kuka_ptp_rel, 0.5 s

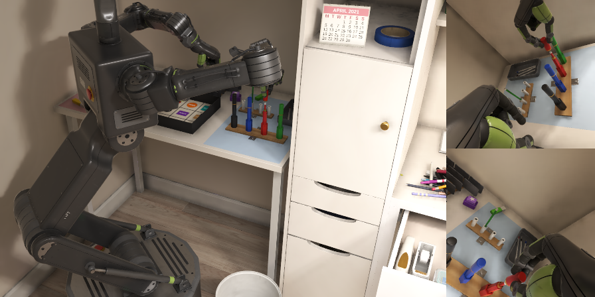R joints 111 37 -116 103 -97 41 -145, 524 -82 178, 0 0 -100, 80 60 0, 6, tips 14 35 124, 23 56 124, 5 57 124, -10 43 56, -22 42 51. L joints 82 47 -75 134 59 -85 65, 404 101 194, 0 0 -100, -94 34 0, 8, tips 15 -30 125, 16 -63 126, 6 -43 74, -10 -40 66, -22 -39 59. Torso joints 353. Base. Camera -402 -1419 1006, 41 73 -55, 87 -49 0

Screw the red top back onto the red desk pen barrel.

R: PTP_REL {A1 -2.42, A2 -0.20, A3 -0.90, A4 -0.16, A5 -3.47, A6 -1.77, A7 1.77}
R: GRIP(0.0)
L: GRIP(8.0)
